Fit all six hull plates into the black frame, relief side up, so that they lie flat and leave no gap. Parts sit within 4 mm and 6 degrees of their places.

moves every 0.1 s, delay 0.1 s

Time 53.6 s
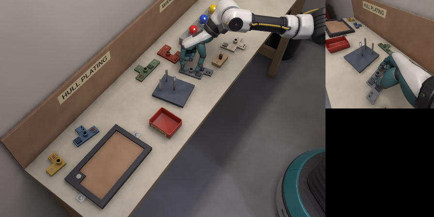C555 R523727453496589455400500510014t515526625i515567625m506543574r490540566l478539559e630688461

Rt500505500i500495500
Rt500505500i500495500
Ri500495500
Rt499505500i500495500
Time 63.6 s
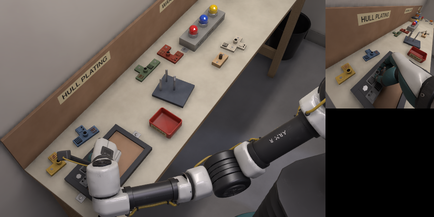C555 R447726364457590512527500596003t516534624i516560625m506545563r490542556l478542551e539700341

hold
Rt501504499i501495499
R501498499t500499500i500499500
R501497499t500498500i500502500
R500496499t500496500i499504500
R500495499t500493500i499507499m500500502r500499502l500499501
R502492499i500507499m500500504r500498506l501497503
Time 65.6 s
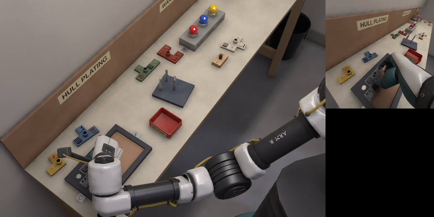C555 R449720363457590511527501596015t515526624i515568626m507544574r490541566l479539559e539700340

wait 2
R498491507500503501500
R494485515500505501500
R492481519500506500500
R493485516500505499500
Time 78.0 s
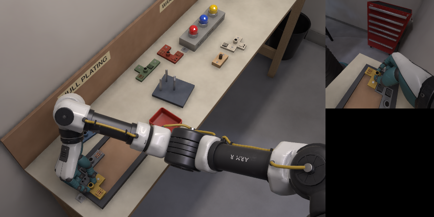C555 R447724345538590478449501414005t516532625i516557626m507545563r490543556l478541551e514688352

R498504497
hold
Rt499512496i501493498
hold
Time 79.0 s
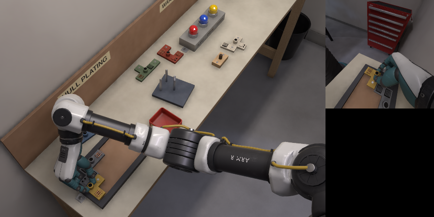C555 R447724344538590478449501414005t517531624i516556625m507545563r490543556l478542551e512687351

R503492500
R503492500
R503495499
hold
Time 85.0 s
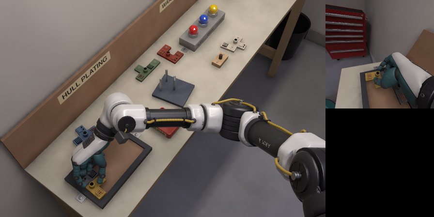C555 R449723346505587452406489469015t515526624i515568625m506543574r490541566l479539559e549693375

hold
Rt500505500i500496500
hold
Rt500505500i500496500
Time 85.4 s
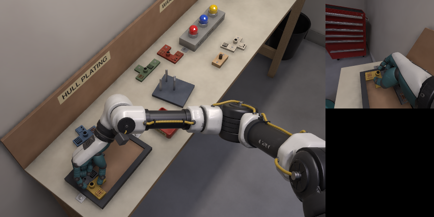C555 R449724346505587452406489469012t515528624i515567625m506543574r490541566l479539559e549693375

Rt500504500i500496500
Rt500504500i500496500
Rt500504500i500496500
Rt500505500i501495500
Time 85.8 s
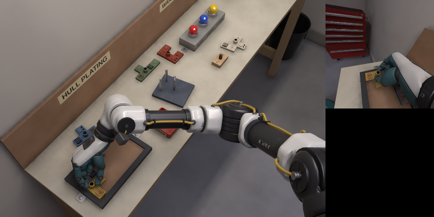C555 R449724346505587452406489469006t515532624i515563625m506543574r490541566l479539559e549693375

Rt500501499i500498499
Rt500505498i501494498m500500499r500500499l500500499
Rt501510497i502491497m500500497r500500497l501500497
Ri501491497
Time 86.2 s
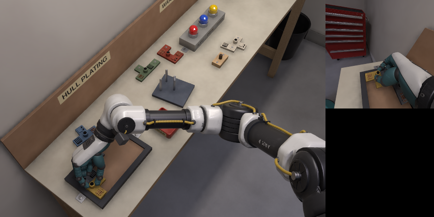C555 R449724346505587452406489469004t515533624i516561625m506544573r490541565l479539559e549693375

Rt501510497m500500497r500500497
Rm500500497r500500497l501500498
Rm500500497l500500498
Rm500500497r500500497l500500498
R501496498m500500497r500500497l500500498
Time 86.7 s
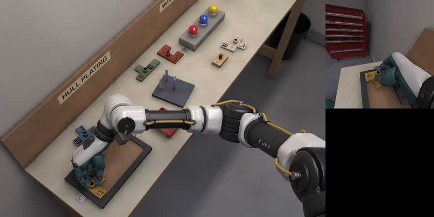C555 R449724346505587452405489469003t515534624i516560625m507544569r490540561l479539555e549693375

R501489499
R501482499502500499500m500500497r500501497l500501498
R500482499506501495500
R500488498509502492500
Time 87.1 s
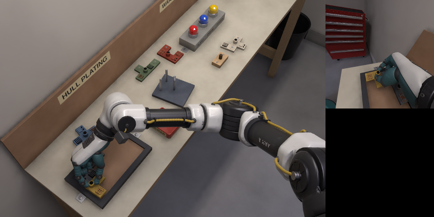C555 R449721346506588452405489469003t515534624i516560625m507544566r490540558l479539553e549692376

R500500498508501493500m500501498r499501499l500501499
R501509499505501496500
R501510499
R501504500501500500500r500502499l500501499
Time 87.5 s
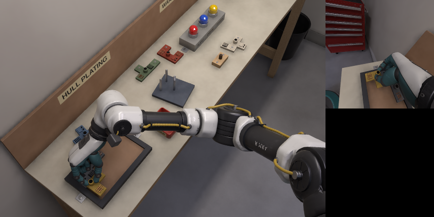C555 R449720346512591461405500470003t515534624i516561625m507545563r490542557l478541551e545694372

R501499499
R501498499
hold
hold
hold
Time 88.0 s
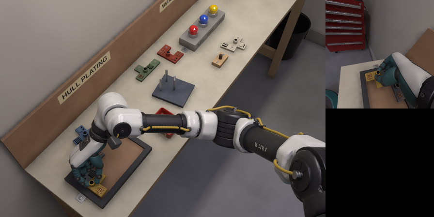C555 R449722346512591461405500470003t515534624i516561625m507545563r490543556l478542551e545695371

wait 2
R501501499500501500500
R501503499500502500500
R501504499
R500504499
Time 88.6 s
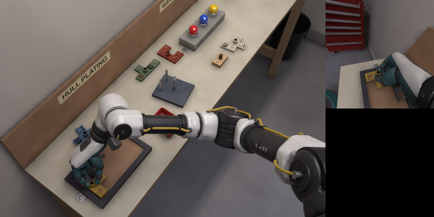C555 R450723346512591461404500472003t515534624i516561625m507545563r490543556l478542551e545696371

R501504499
R501504499
R499502498
R497501497
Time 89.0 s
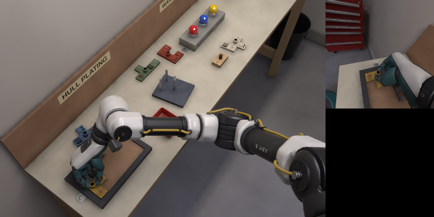C555 R449725346512591461404500472003t515534624i516561625m507545563r490543556l478542551e546696370

R498500497
hold
R500500499
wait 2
Rt501505499i501496499
R500499499t499500500i500500501
R500498499t500498500i500502500
R500497499t500496500i500504500
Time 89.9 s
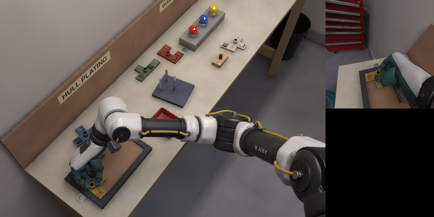C555 R449725346512591461404500472005t515533624i516561625m507545563r490543556l478542551e545697369

R500496499t500494500i499506500m500500502r500499502l500499501
R501493500t500494500m500500504r500496504l501498505
R501486504t500496500m500499504r500499505l500499504
R501481507i500502500m500499507r500499503l501498504
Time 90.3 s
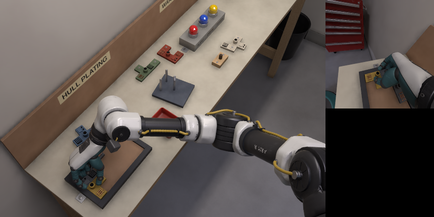C555 R449724346512591461404500472014t515526624i515566625m507545566r490541558l478540553e544697369

R500484506m499500504r500501505l501499504
Rm499501504l501499504
Rm500500502l500501503
Rm500500502r500500502l500500502
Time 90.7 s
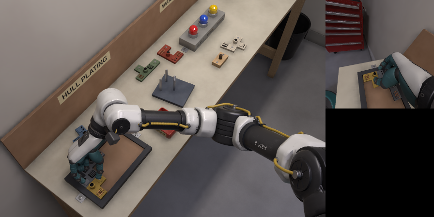C555 R449720348512591461404500472016t515526624i515568625m506544571r490541564l479539558e544694372

Rm500500502
R500497500500502500500m500500502r500499501
R497494502500506500500r500499501
R493490505500513500500
R489486509500520500500m500500501
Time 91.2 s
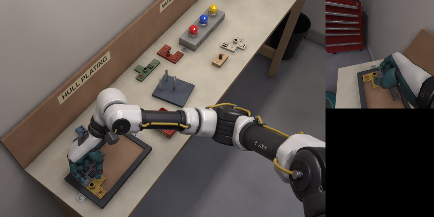C555 R448719349511591461403500475016t515525624i515568625m506544573r490541566l478539560e544694372

R487484511499524500500
R486482512499526500500
R486482511499526500500
R485482511500527501500
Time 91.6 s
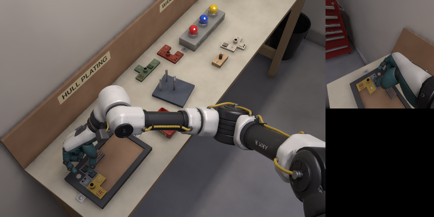C555 R443714353499591458400501503015t515525624i515568625m506544574r490540566l479539560e545694373

R485483511500527501500
R485482510499527500500
R485481510499527500500
R485482510500527501500
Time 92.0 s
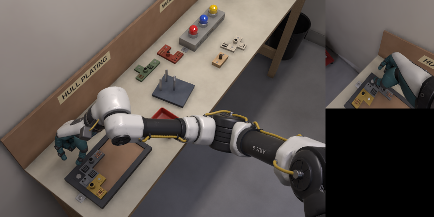C555 R436708358484590460407500538016t515525624i515568625m506544574r490540566l479539560e541697368

R485483510500526501500
R486484510500524500500
R488485508500521500500
R492489505500515500500
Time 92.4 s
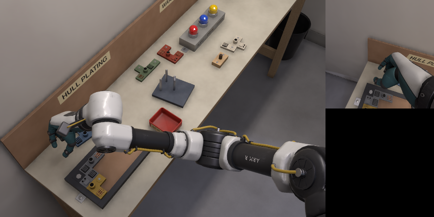C555 R430702362471590467426500567016t515525624i515568625m506544574r490540566l479539560e532701357

R496493502500509501500
hold
hold
hold
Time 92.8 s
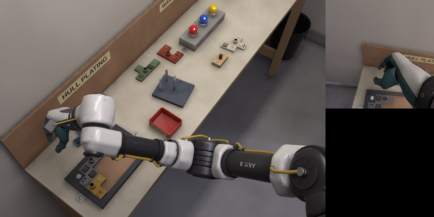C555 R427699364466590472437500577016t515525624i515568625m506544574r490540566l479539560e527701351

B500499497
B498495490
B496490478
R502498501500500500500 B494484466
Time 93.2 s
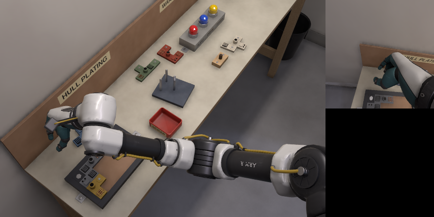C555 R428699366466590472437500578016t515525624i515568625m506544574r490540566l479539560e528701353

B492479454
B490474444
B488471436
B486468430
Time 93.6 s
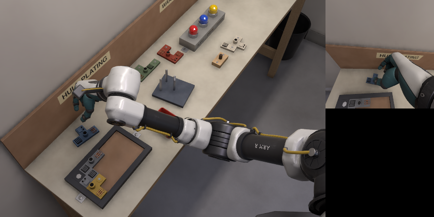C555 R444699393463590477448500585016t515525624i515568625m506544574r490540566l479539560e542701367

B485466424
B484464420
B484464418
B484463418
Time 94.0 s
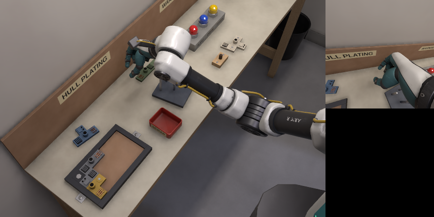C555 R479699433458590485467500594016t515525624i515568625m506544574r490540566l479539560e569701387

B485464421
B486466425
B486468429
B488472436
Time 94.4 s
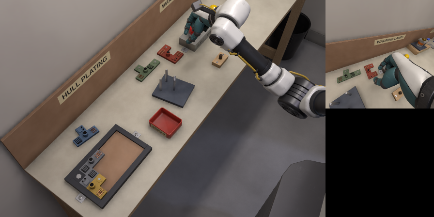C555 R525699466456590495489500599016t515525624i515568625m506544574r490540566l479539560e602701401

B489475445
B492480455
B494484466
B497490478
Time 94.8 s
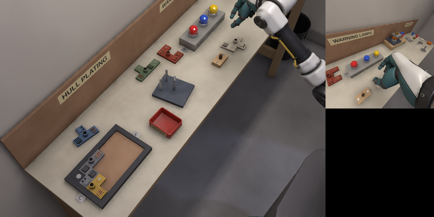C555 R563699483456590502506500600016t515525624i515568625m506544574r490540566l479539560e627701406

B498496491
hold
hold
hold
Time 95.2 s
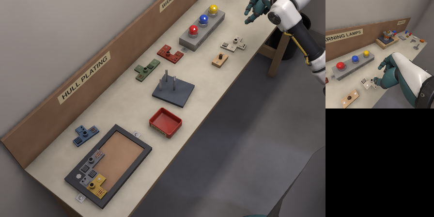C555 R572699486456590504510500600016t515525624i515568625m506544574r490540566l479539560e633701406

hold
hold
hold
hold
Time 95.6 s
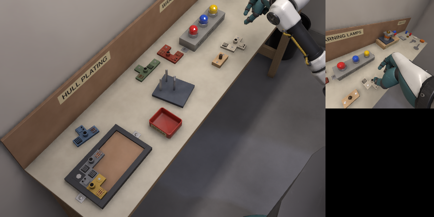C555 R572699486456590504510500600016t515525624i515568625m506544574r490540566l479539560e633701406

hold
hold
hold
R500509499500499500500
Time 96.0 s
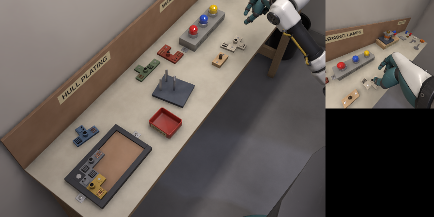C555 R572699486456590504510500600016t515525624i515568625m506544574r490540566l479539560e633701406

R500522499500497500500
R501537499500495500500
R501543500500494500500
R501538500500494500500
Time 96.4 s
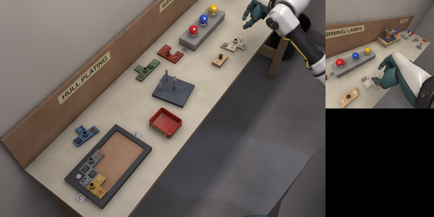C555 R571705486456590503507500600016t515525624i515568625m506544574r490540566l479539560e636703404

R500528499
R500514499501498501500
hold
hold
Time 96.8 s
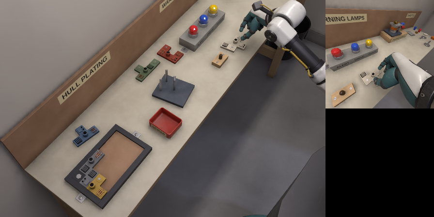C555 R572719486456590500501500600016t515525624i515568625m506544574r490540566l479539560e639706401

hold
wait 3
R500497498
hold
hold
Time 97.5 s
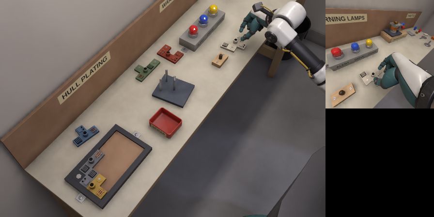C555 R572719486455589500500500600016t515525624i515568625m506544574r490540566l479539560e639706401

hold
R493507501
R487515502
R487521502
R493519500
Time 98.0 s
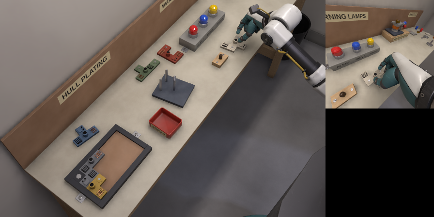C555 R569723487455589500500500600016t515525624i515568625m506544574r490540566l479539560e636706400

R498512499
hold
hold
Rt500505500i500495500
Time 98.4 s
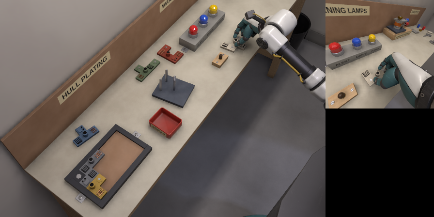C555 R568728487455589500500500600016t515525624i515568625m506544574r490540566l479539560e634708398

hold
Rt500505500i500495500
Rt500505500i500495500
Rt500504500i501495500
